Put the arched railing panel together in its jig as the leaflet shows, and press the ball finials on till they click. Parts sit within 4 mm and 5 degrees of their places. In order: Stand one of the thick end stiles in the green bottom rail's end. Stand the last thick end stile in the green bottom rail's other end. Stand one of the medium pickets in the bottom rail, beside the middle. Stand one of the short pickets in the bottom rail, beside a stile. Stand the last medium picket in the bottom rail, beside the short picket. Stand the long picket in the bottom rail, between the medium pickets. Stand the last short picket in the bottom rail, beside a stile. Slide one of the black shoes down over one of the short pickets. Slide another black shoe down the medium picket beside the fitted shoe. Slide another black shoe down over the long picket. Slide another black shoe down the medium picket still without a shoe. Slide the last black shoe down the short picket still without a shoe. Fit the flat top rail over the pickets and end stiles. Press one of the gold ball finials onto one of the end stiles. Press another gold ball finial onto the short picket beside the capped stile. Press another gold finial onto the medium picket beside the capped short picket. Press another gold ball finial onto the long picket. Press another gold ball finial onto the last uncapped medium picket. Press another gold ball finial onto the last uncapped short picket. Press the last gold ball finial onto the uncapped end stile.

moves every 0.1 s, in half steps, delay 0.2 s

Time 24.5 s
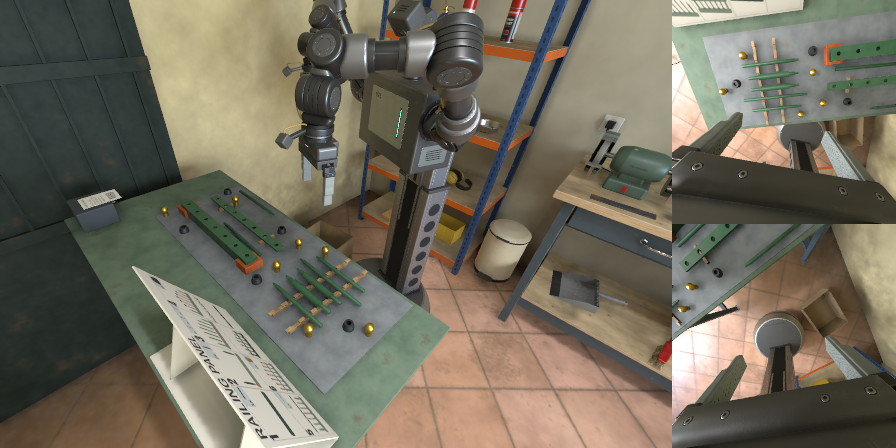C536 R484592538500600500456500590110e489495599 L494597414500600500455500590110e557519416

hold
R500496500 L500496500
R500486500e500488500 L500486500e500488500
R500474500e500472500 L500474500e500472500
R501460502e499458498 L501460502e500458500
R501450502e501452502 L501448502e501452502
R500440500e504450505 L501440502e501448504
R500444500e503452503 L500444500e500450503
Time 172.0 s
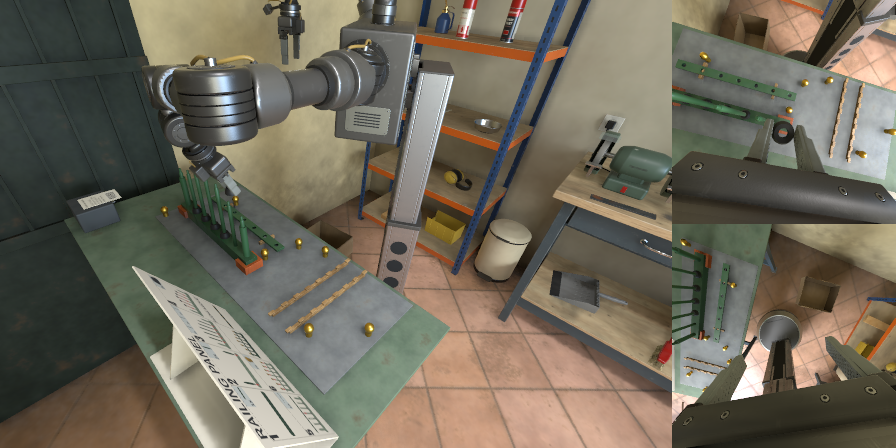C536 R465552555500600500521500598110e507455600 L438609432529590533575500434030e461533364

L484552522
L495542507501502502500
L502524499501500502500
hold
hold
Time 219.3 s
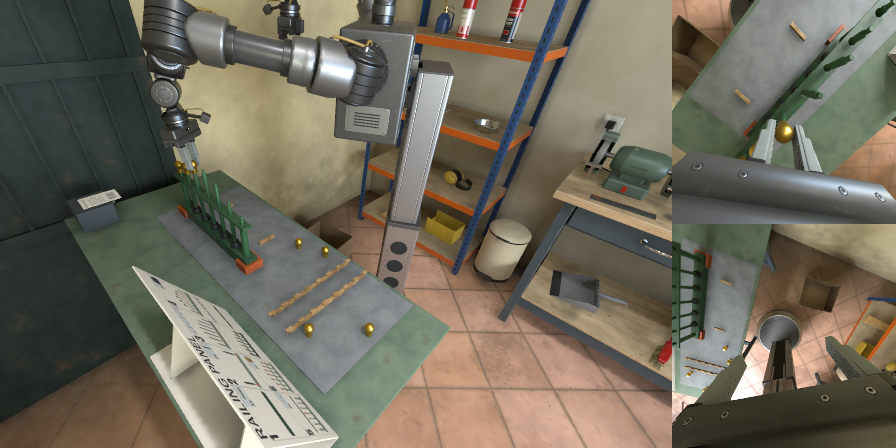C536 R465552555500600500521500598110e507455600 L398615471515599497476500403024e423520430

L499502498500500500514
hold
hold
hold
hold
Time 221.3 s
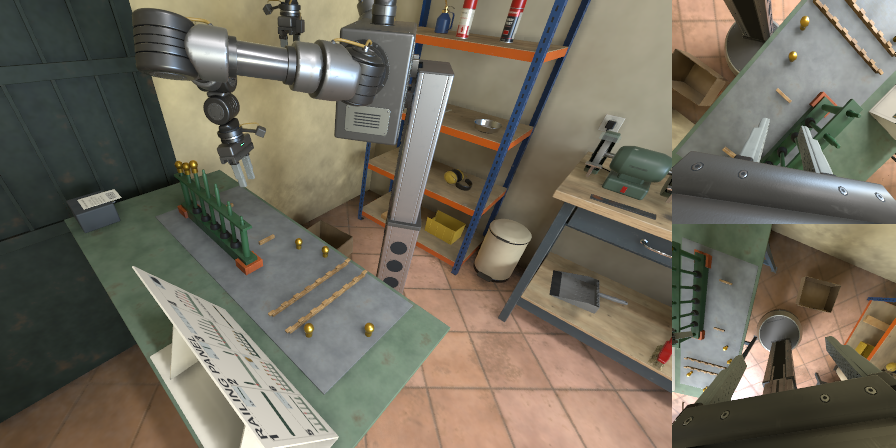C536 R465552555500600500521500598110e507455600 L443622460522597494476500403041e427524411

L591578476499500493500
L592578478
L592582478499500496500
L584576480499500496500
L569570482499500496500
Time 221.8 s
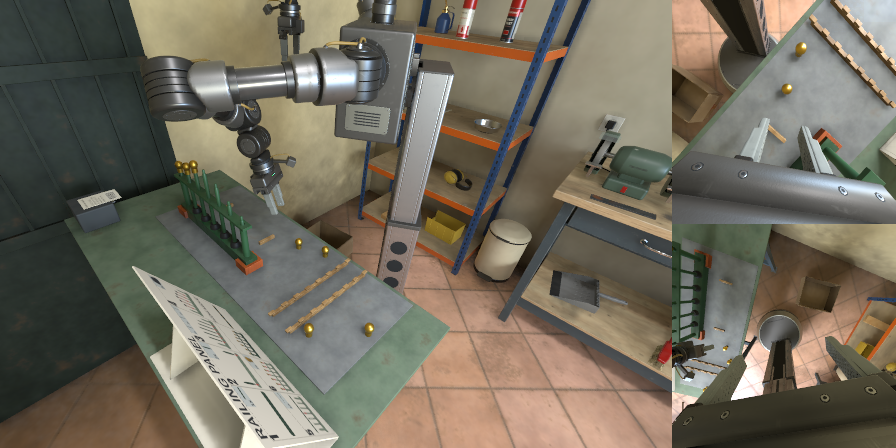C536 R465552555500600500521500598110e506455600 L466641454526596493475500403041e425542411

L548558488
L526550493e518560487
L510532496e517544486
L504516499
hold
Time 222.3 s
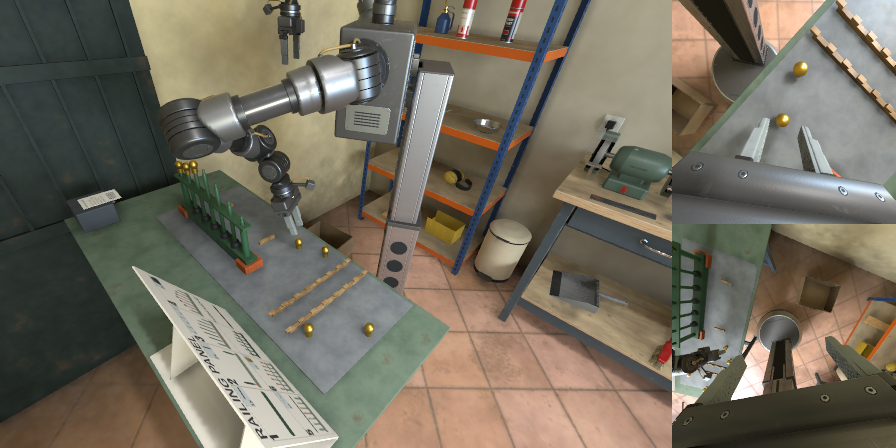C536 R465552555500600500521500598110e506455600 L479656451529596493475500403041e429562411

hold
L500502500
L500516500
L503534500
L504548499
L506552498
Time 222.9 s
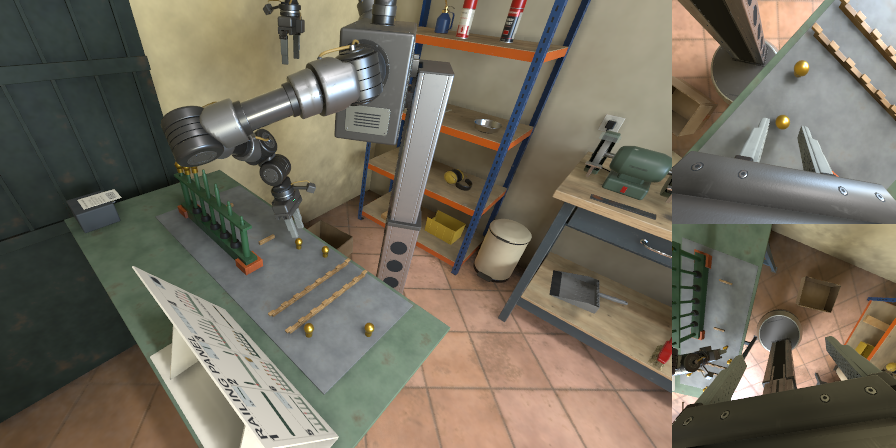C536 R465552555500600500521500598110e507455600 L479659451528596493475500403041e430566410

L504544499
L504532499
L501516502
L500506500
hold
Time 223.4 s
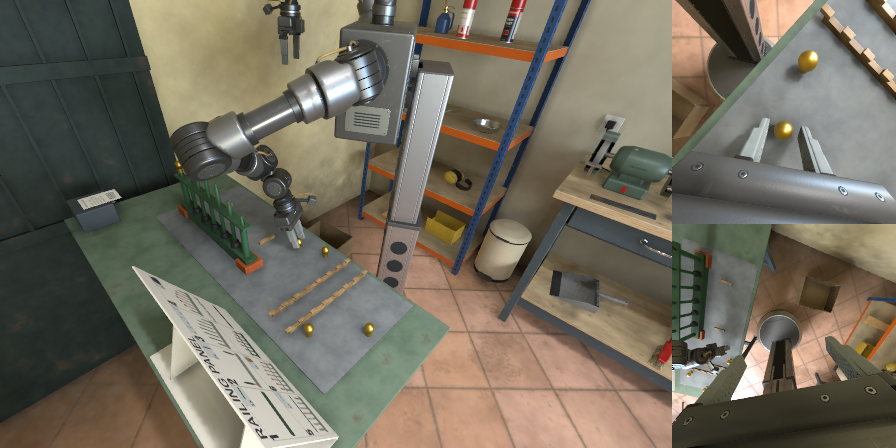C536 R465552555500600500521500598110e507455600 L480669451529596492475500403041e433573410

L500500500500498500460
hold
hold
hold
hold
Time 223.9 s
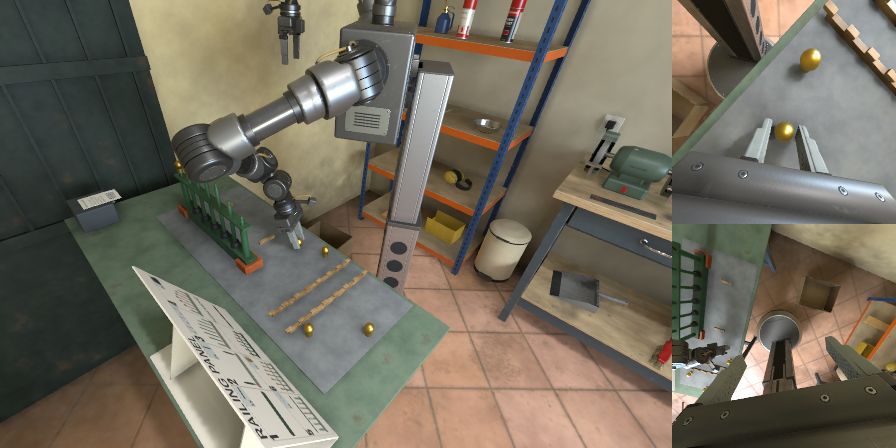C536 R465552555500600500521500598110e507455600 L480670451529596493476500403027e434574409

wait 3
L497480500
L494460500
L481434503500494500500
L467420508500488500500
L445412511500478503500e481412482
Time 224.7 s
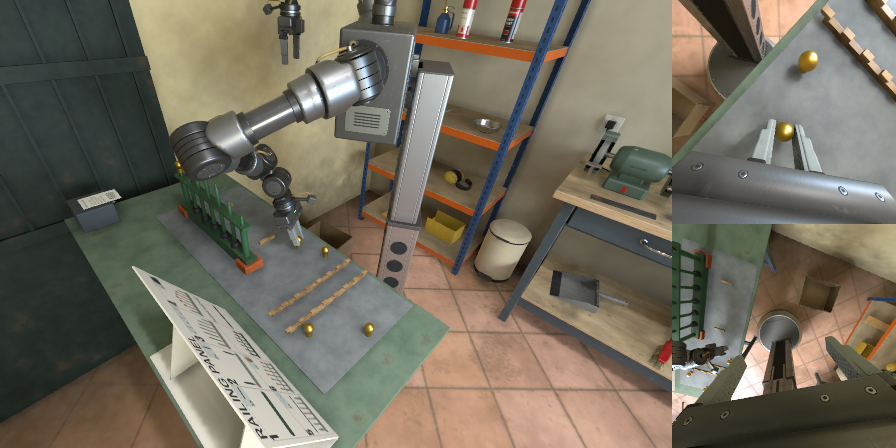C536 R465552555500600500521500598110e507455600 L480666451528596493476500403024e433572409

L431414510498472504500
L421416510500468503500
L417418512500466503500
L416420513500464503500
L416422513500462503500
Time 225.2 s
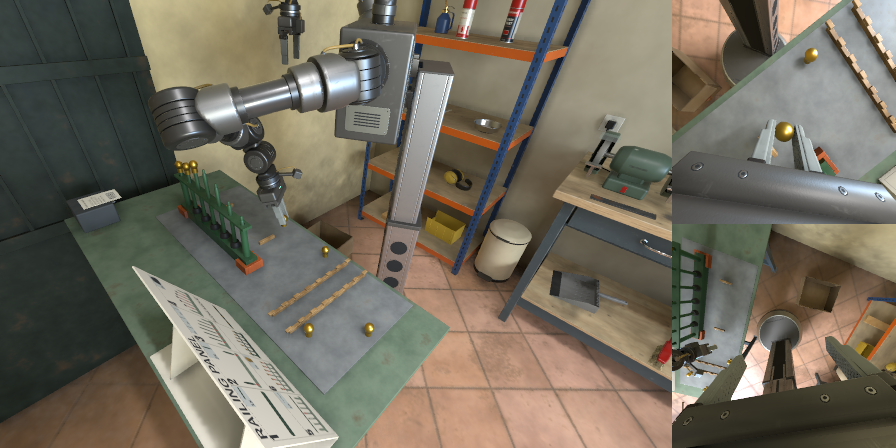C536 R465552555500600500521500598110e507455600 L467646453527596498494499400024e430552403

L414424514500462500500
L411424514500462500500
L413424513500462500500e510444484
L413424513500462500500e508444488
L411424514502462499500e506448495
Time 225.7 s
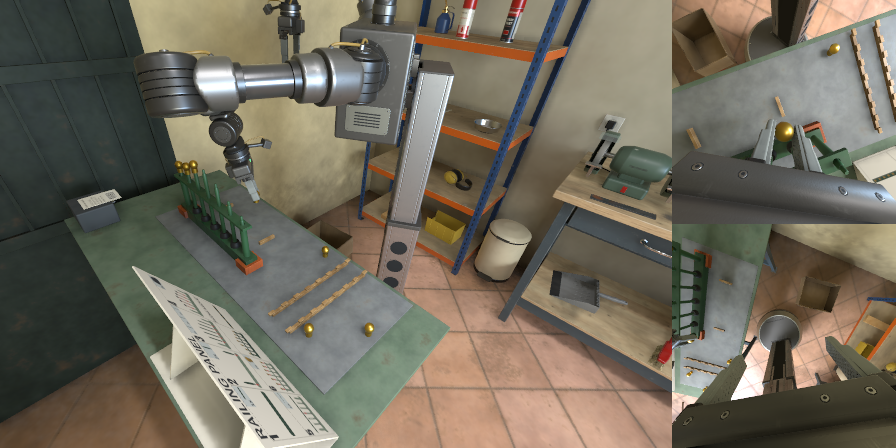C536 R465552555500600500521500598110e507455600 L446627456525597506526500403024e432536396

L411426514502462499500e504456502
L411428514502462499500e503462503
L413430513503462497500e501466510
L420440512502464496500e498464515
L431454510500470497500e496462522
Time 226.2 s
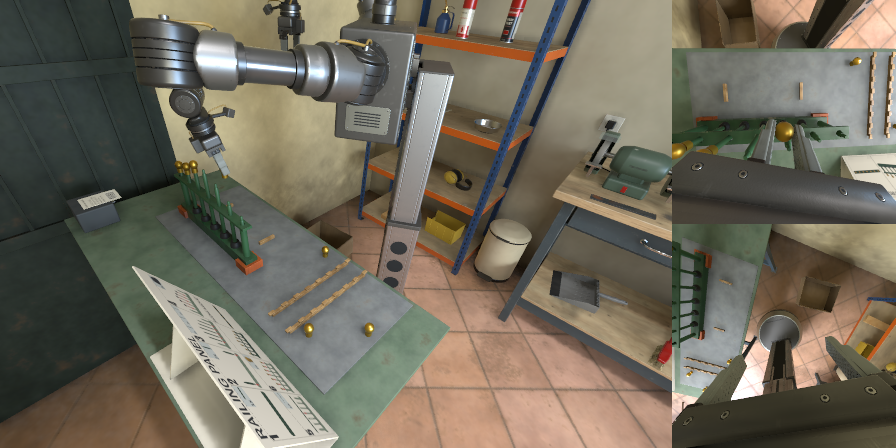C536 R465552555500600500521500598110e507455600 L424609459522596515556500417024e434524395

L456486507500480497500e495478518
L480512504
L496518501
hold
hold
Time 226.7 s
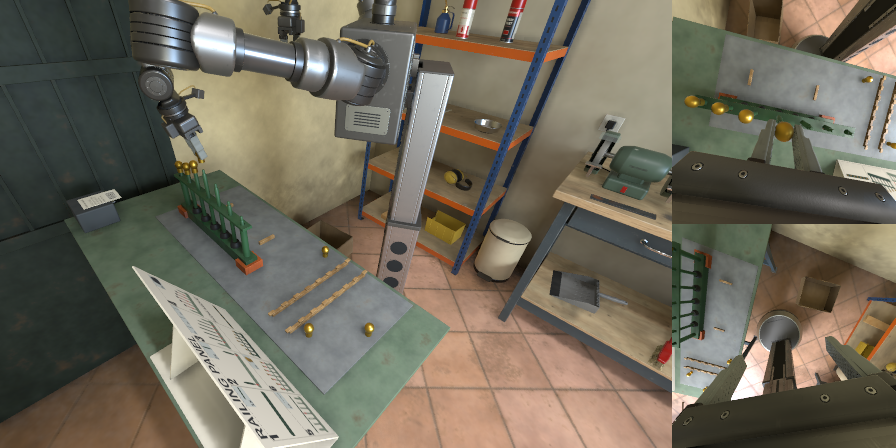C536 R465552555500600500521500598110e507455600 L410601461521595521572499431024e432518400

L500500500
hold
L501504502
L501508502
L500512500
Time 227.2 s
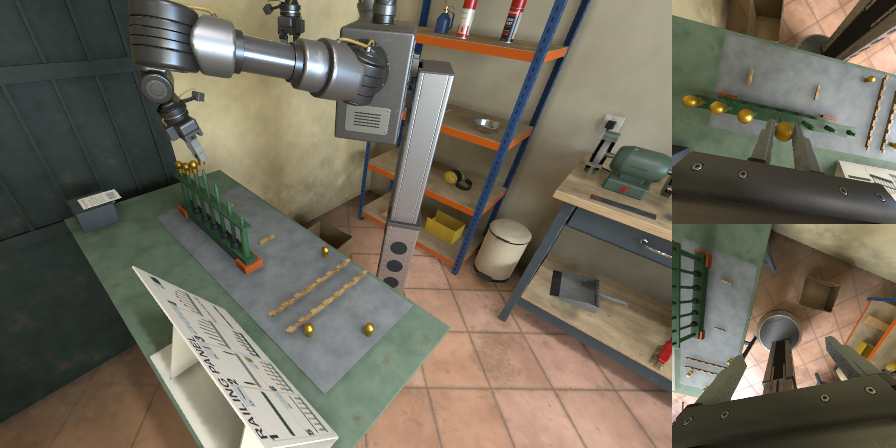C536 R465552555500600500521500598110e506455600 L410602461521595521572500430024e432519400

L500512500
L500512500
L500512500
L500512500
L500512500
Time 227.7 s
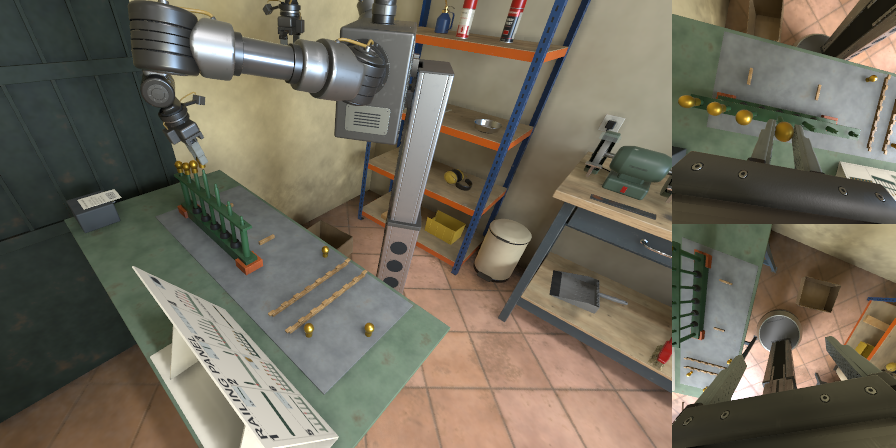C536 R465552555500600500521500598110e506455600 L410605461521595521572500430024e432520400

L500512500
L500512500
L500512500
L500512500
L500512500
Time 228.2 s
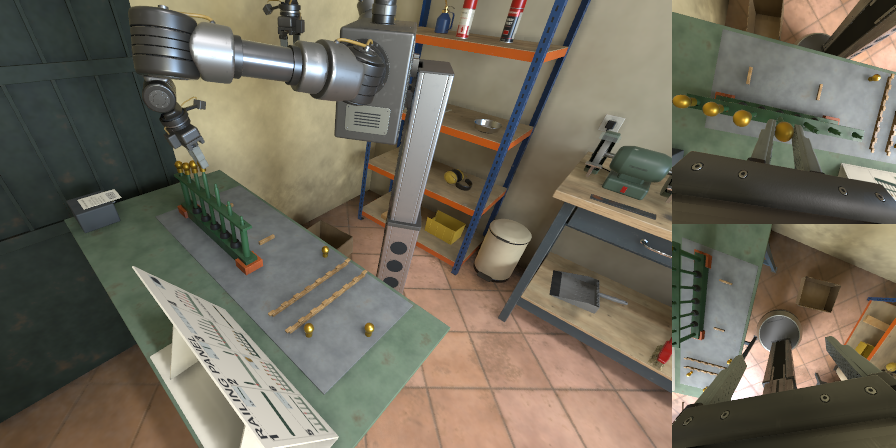C536 R465552555500600500521500598110e507455600 L410608461521595521572500430024e431522400

L501512502
L503512500
L502518499
L500522497
L499526498
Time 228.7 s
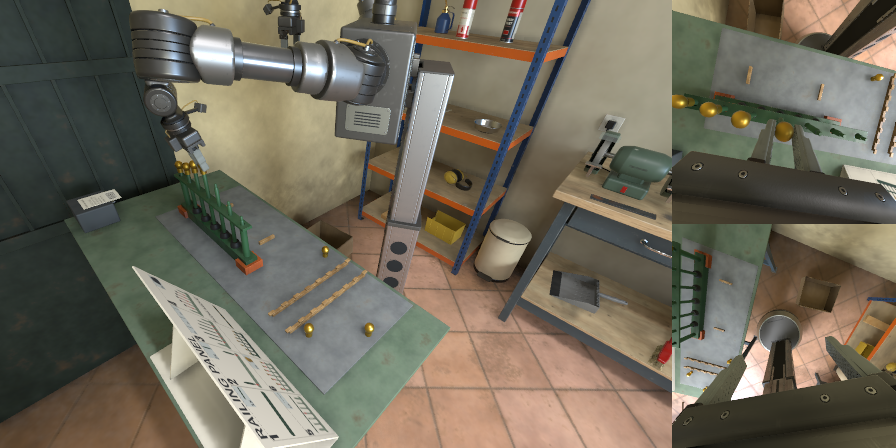C536 R465552555500600500521500598110e506455600 L410610462521595521572500430024e431523400

L500530497
L499502496
hold
hold
hold
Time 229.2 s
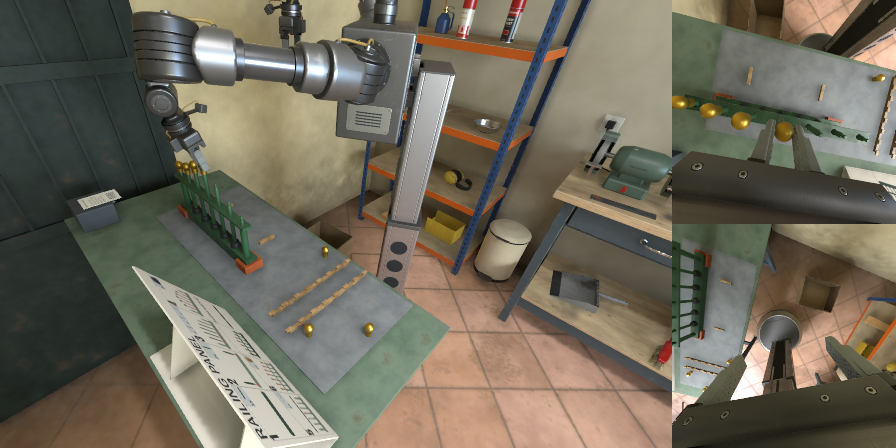C536 R466552556500600500521500598110e506455600 L410610462521595522572500430024e431524400

hold
hold
L503502500498500501514
hold
hold
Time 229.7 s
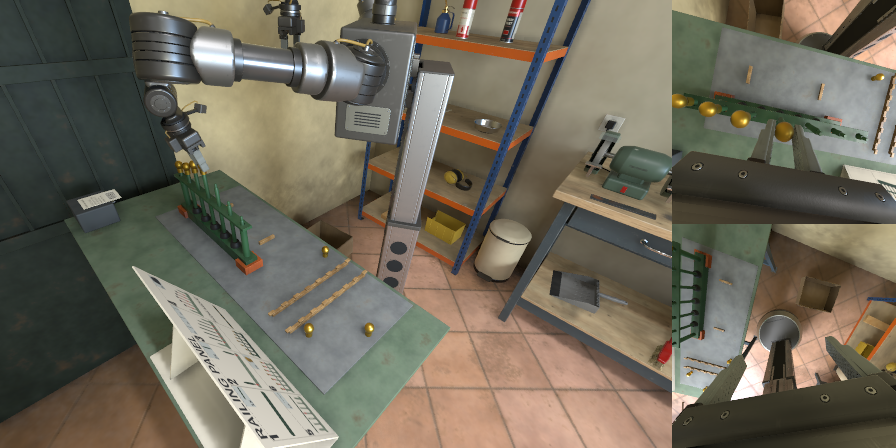C536 R465552555500600500521500598110e507455600 L410610461521595521572500430024e431524400

hold
L499488498
L497468497
L508450491502500499500
L535438482502504496500
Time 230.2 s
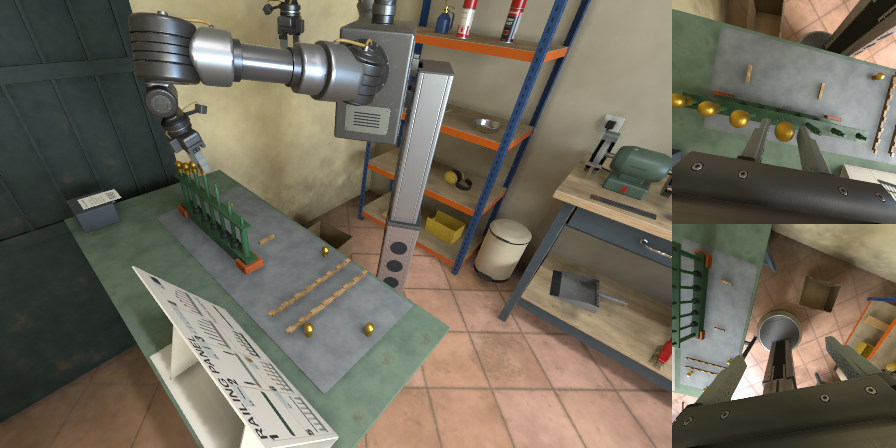C536 R465552555500600500521500598110e507455600 L410610461520596521572500430038e431524400

L567448476505506493500
L598470472506508489500
L614502472508508488500e541512435
L618528474508508488500
L613548478508510488503
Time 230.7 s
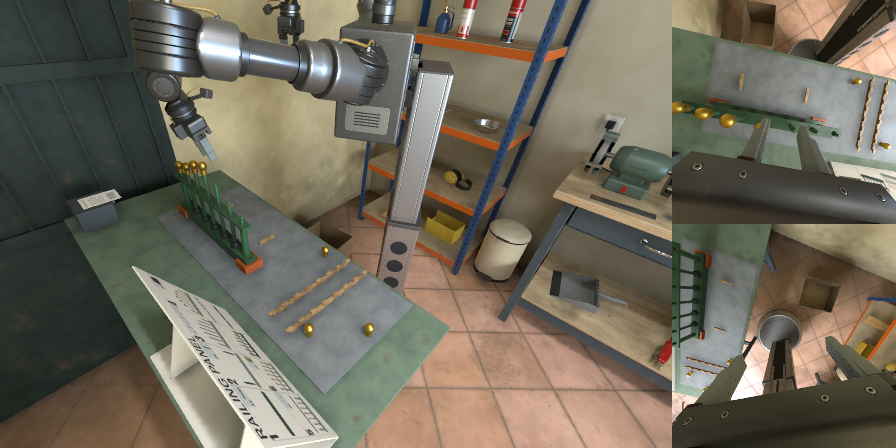C536 R465552555500600500521500598110e506455600 L420599457525594523570499428038e437519391

L609560479508510488500
L605564480508508488500
L602568480508508488500
L599570480508508488500e525548470
L596574479508508488500e523550475
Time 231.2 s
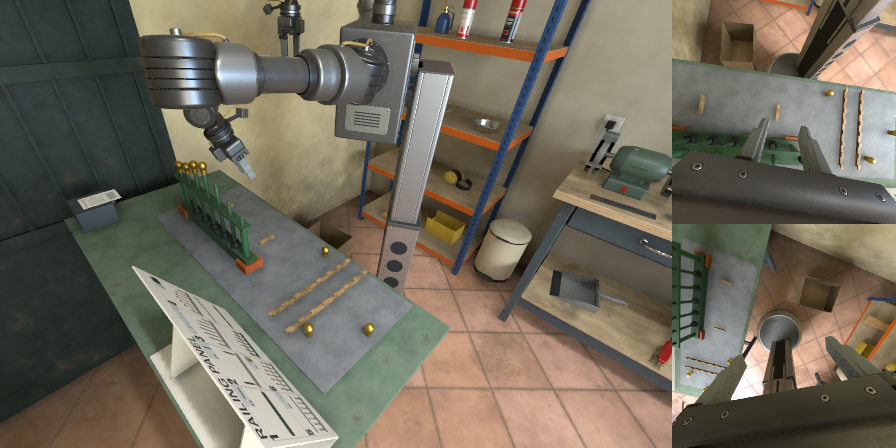C536 R465552555500600500521500598110e506455600 L447610452535590527564498423041e446529378

L596574479509508489500e526552475
L595576481509508489500e524558479
L593576482509508489500e522552483
L593580482509508489500
L590576482511506491500
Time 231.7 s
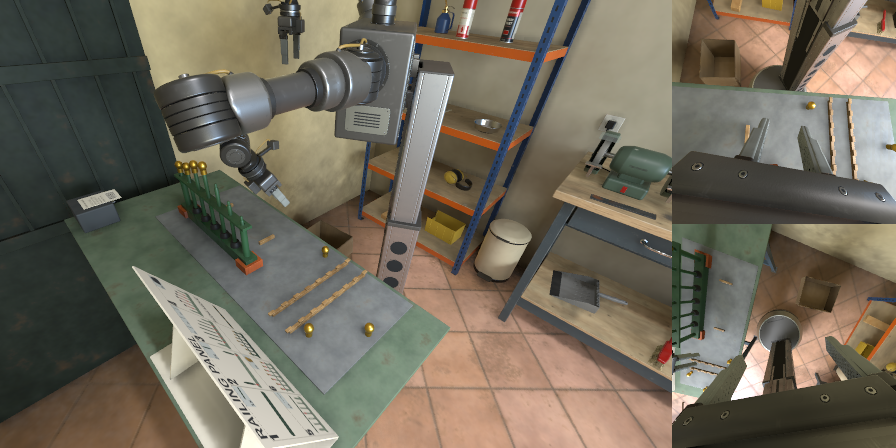C536 R465552555500600500521500598110e507455600 L471627447545584530558498419041e451541372

L588576482511506491500
L583574483509506492500
L573570486506506492500e521562500
L554560492505504496500
L531548499
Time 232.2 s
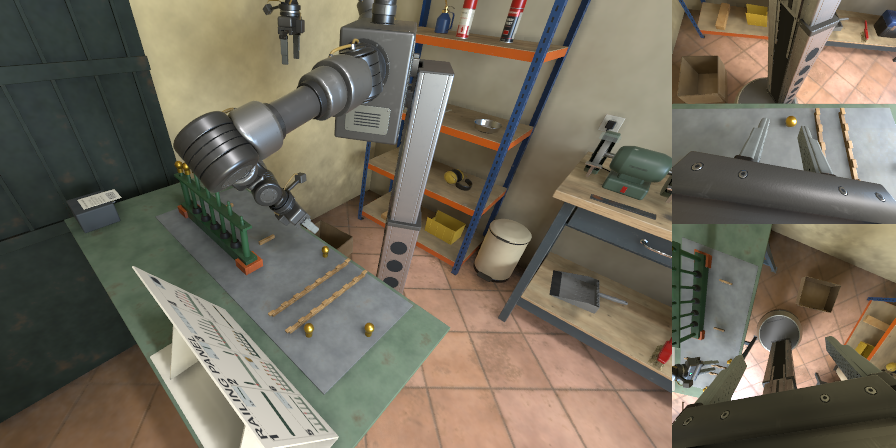C536 R465552555500600500521500598110e506455600 L493647442554577533553499415041e457556370

L513532502
L503516503500500500500
L500504500
hold
hold
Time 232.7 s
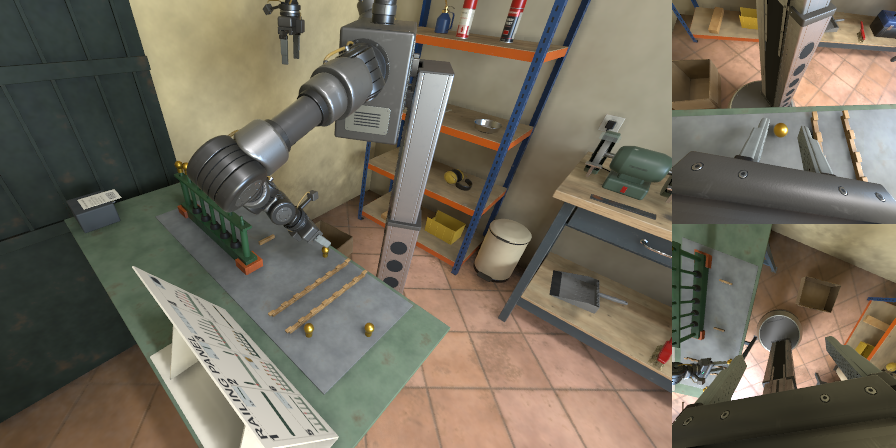C536 R465552555500600500521500598110e506455600 L501657442556575534551500414041e459564371

hold
L504518502
L508534506
L511548506
L509550508
L510544505
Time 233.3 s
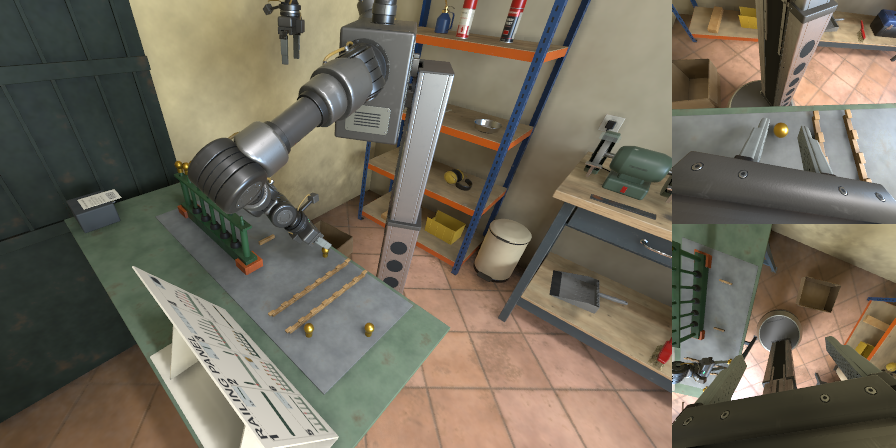C536 R465552555500600500521500598110e506455600 L501660442557575534551500414041e458567372

L507534505
L504518502
hold
L500500500
L500500500500500500460
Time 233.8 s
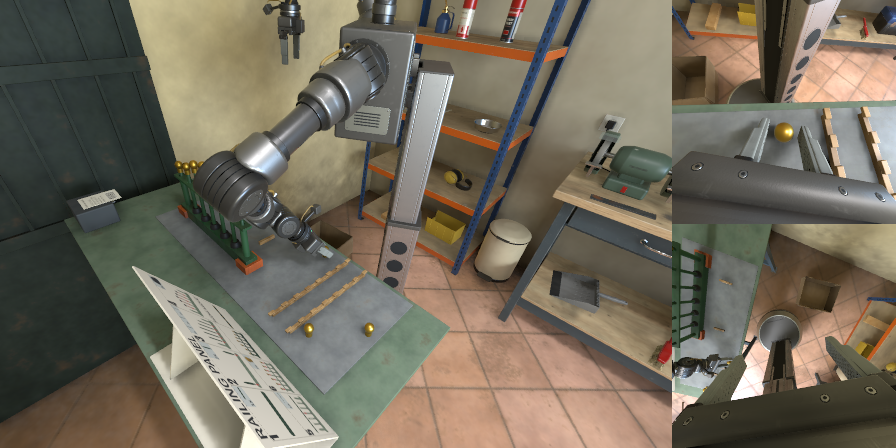C536 R465552555500600500521500598110e506455600 L503670443557575534551500414041e458573376

hold
hold
hold
hold
hold
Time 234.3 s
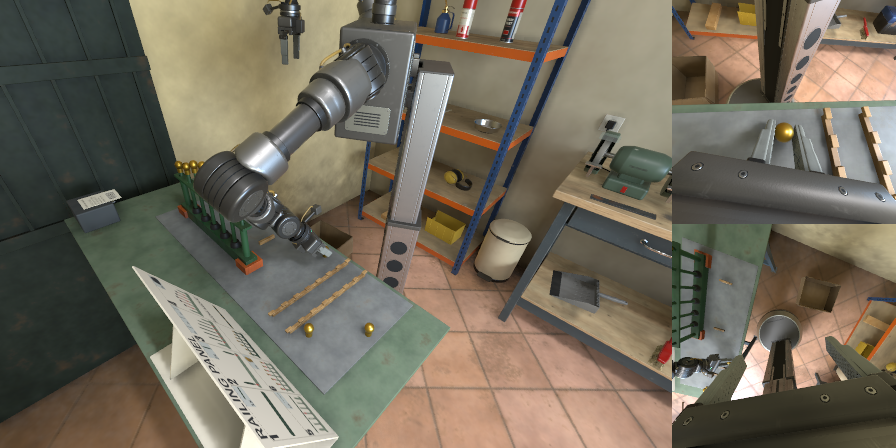C536 R465552555500600500521500598110e506455600 L503670443557575534551500414024e458574376

L496480498
L489456496
L475430495500498500500
L462412496500496500500e500434473
L443404499500494500500
L429406504499494498500
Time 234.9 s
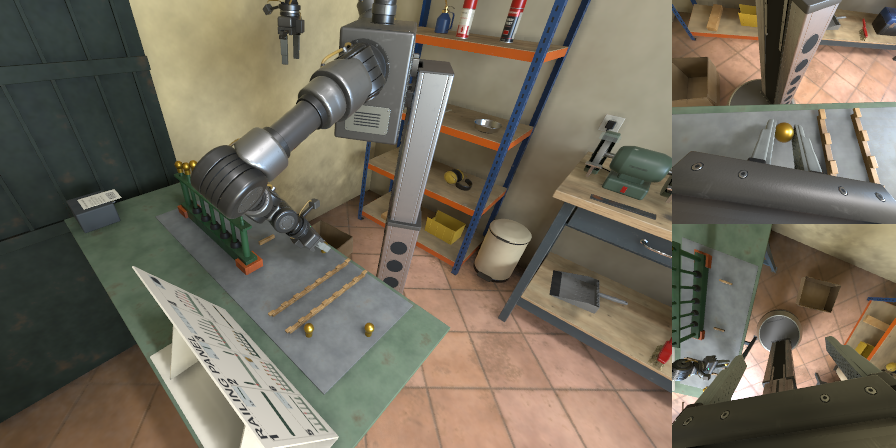C536 R465552555500600500521500598110e506455600 L501663443556575534552500414024e458568373

L417414509499492498500
L411420511499492498500
L404424512500492500500
L400426513500492500500
L398430515500490500500e481456509
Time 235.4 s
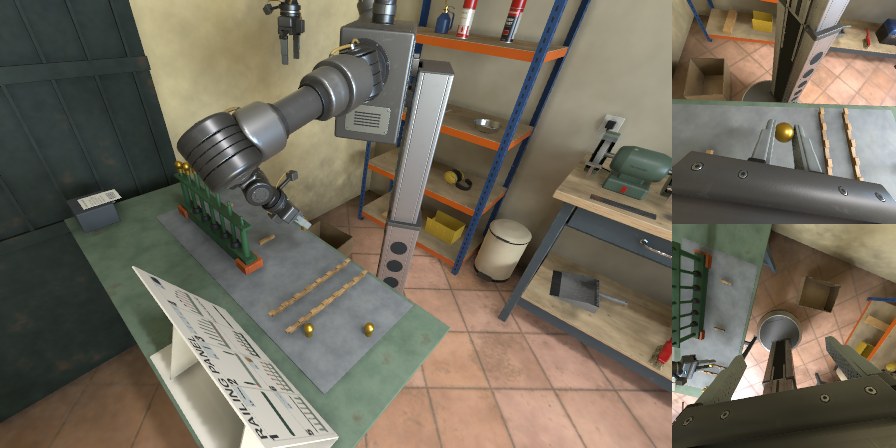C536 R465552555500600500521500598110e506455600 L484641443554576537557500418024e458553368

L397432516500490500500e478458514
L396436514500490500500e473460518
L394438513502490499500
L394440513502490499500
L393440514500490500500
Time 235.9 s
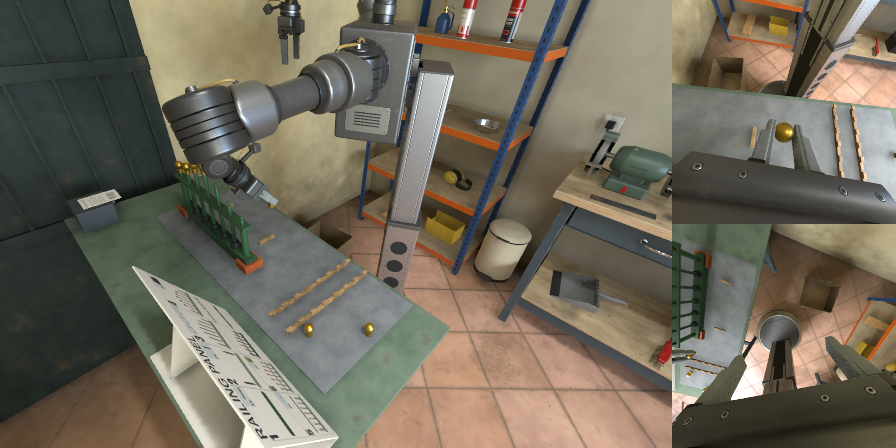C536 R465552555500600500521500598110e506455600 L459624447550576541563500423024e454542370

L394442516500492500500
L394444516500492500500
L406454514500492500500
L417468512500492500500e465474542
L447496506
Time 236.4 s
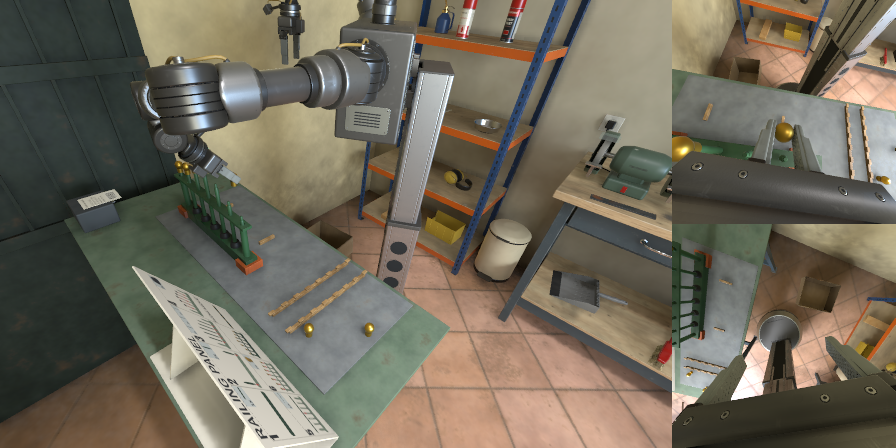C536 R465552555500600500521500598110e507455600 L433609450548575546569500428024e445535378

L476518503
L496522501
hold
hold
hold
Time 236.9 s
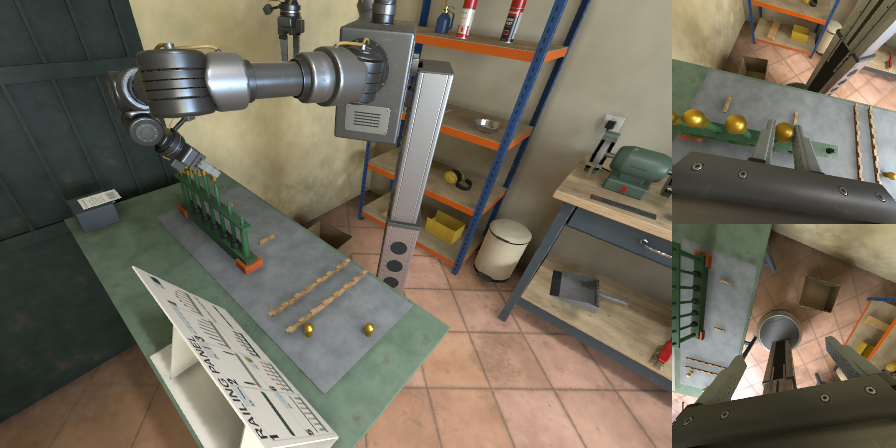C536 R465552555500600500521500598110e506455600 L422608451546575547572500430024e440533385

hold
hold
hold
L499504498
L499510498
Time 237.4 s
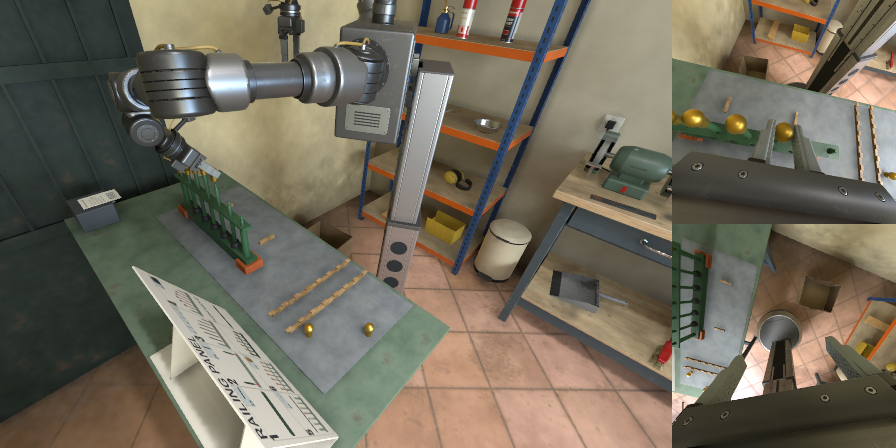C536 R465552555500600500521500598110e506455600 L422608451546575547572500430024e440533385

L500512500
L501512502
L501512502
L502512499
L502512499
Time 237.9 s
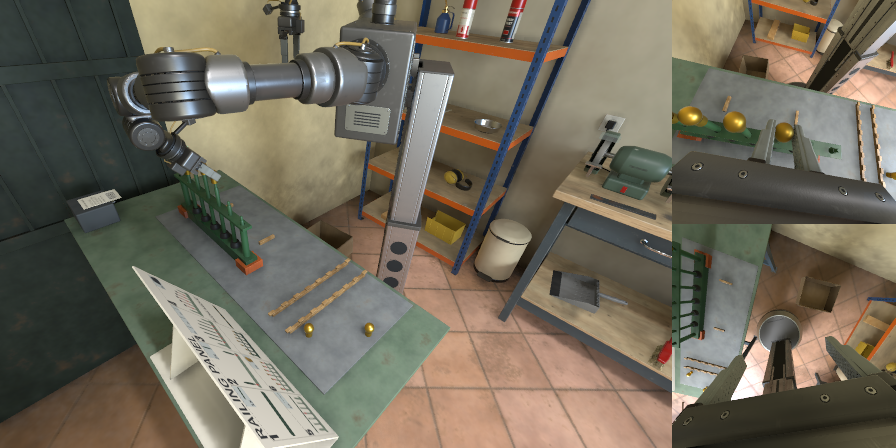C536 R465552555500600500521500598110e506455600 L422611451546575547572500430024e439534385

L500512500
L500514500
L500514500
L500512500
L500512500
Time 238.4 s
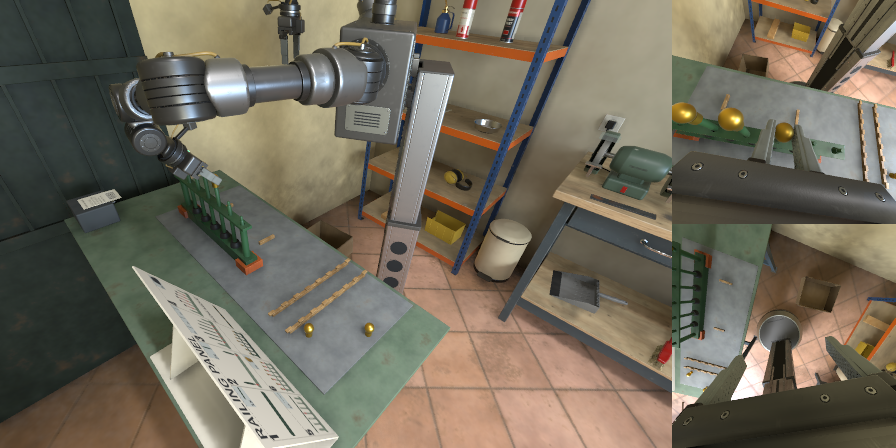C536 R465552555500600500521500598110e506455600 L422614451546575547572500430024e439536386

L500516500
L500520497
L499524498
L500528497
L499502498
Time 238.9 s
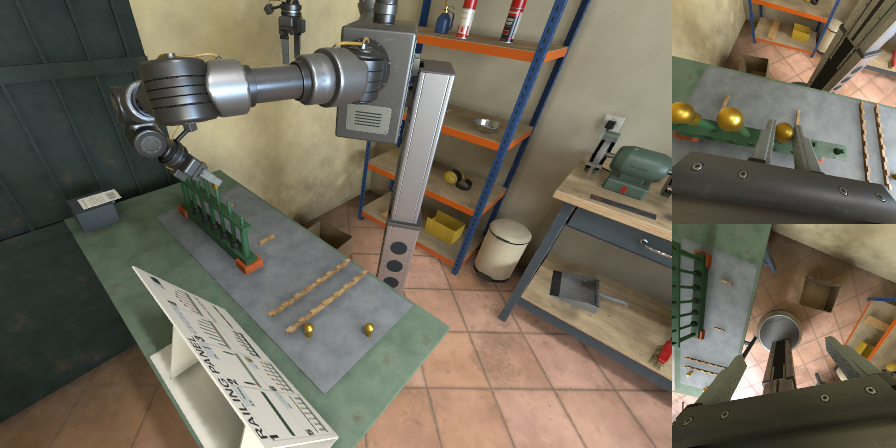C536 R466552556500600500521500598110e506455600 L422615451546575548572501430024e438537386

L499502496
hold
hold
hold
hold
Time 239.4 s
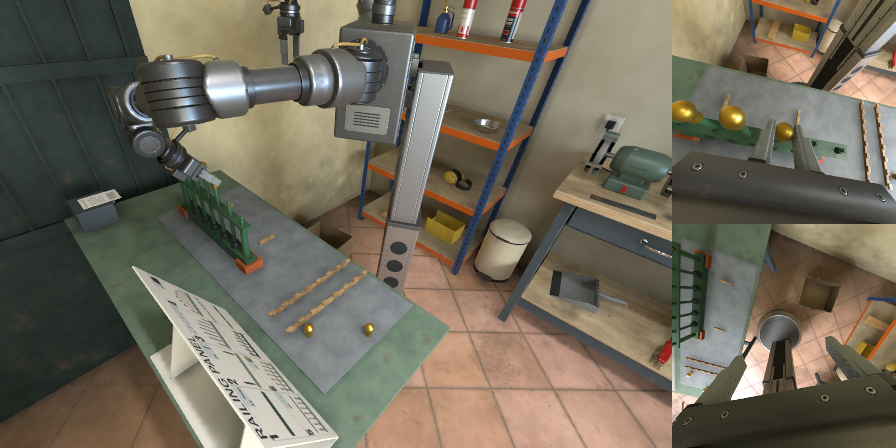C536 R465552555500600500521500598110e506455600 L421615451546575548572500430024e439537386

L500498500500500500500
hold
hold
hold
hold
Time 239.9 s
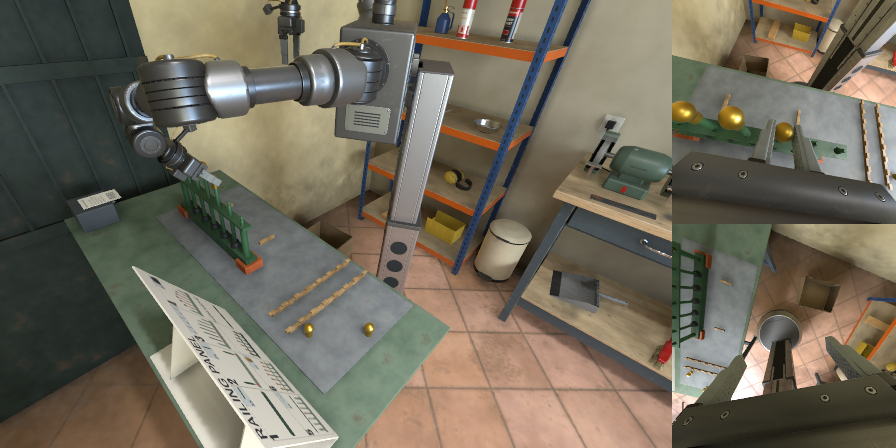C536 R465552555500600500521500598110e506455600 L421615451546575548572501430024e439537386

hold
L501498502500500500514
hold
L500500500
hold
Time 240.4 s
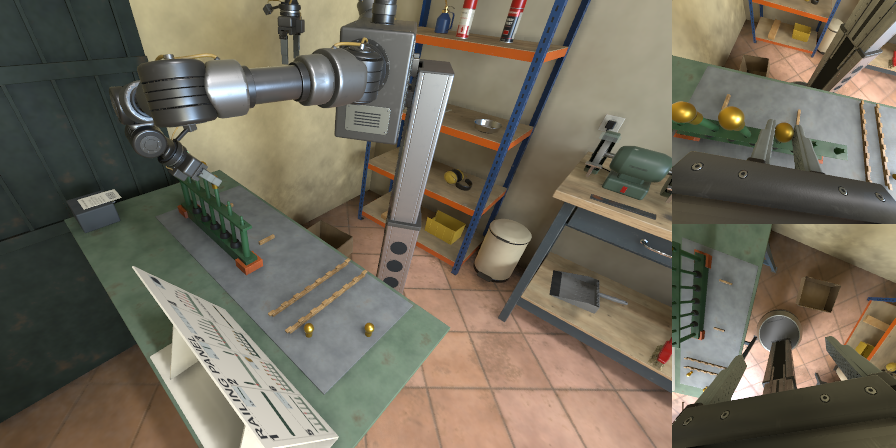C536 R465552555500600500521500598110e506455600 L421615452546575548572501430032e439537386

L499492496
L494476490497500500500
L495460473498502501500
L508448451497508503500
L532454430497516505500e530450471
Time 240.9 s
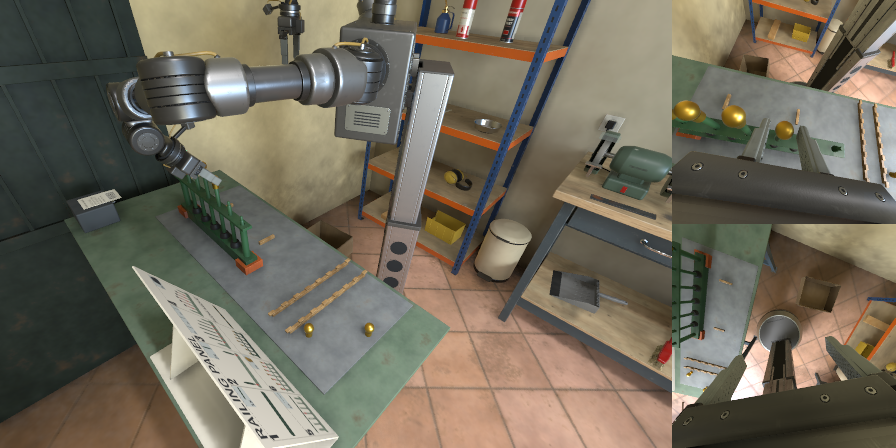C536 R465552555500600500521500598110e506455600 L420612450546575547572500430038e439536386

L558470417495524507500e539454460
L577496412495528507500e545474458
L584514411497532505500
L582534415495532504500
L578546419495534504500
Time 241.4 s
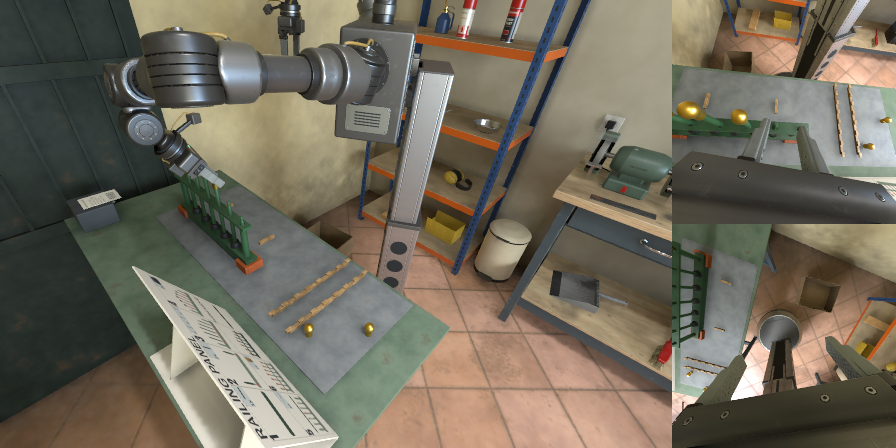C536 R465552555500600500521500598110e506455600 L432605432549579537559501420038e447527377

L575558421497532503504
L572566424497532503500
L567572428497530500500
L566576429497532500500e514524488
L564576431497530500500
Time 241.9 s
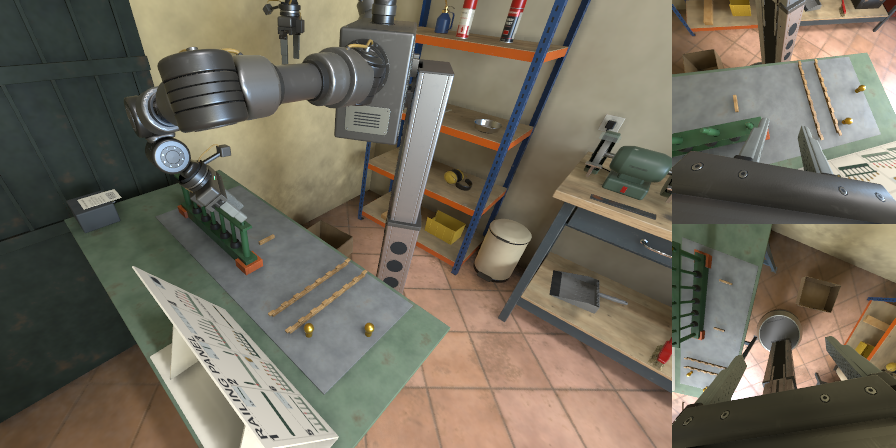C536 R465552555500600500521500598110e507455600 L450618413554581522536501407042e456531368

L565574432497530500500
L567570431499530498500
L569566427497530497500
L573562423499530496500
L572554421499530496500
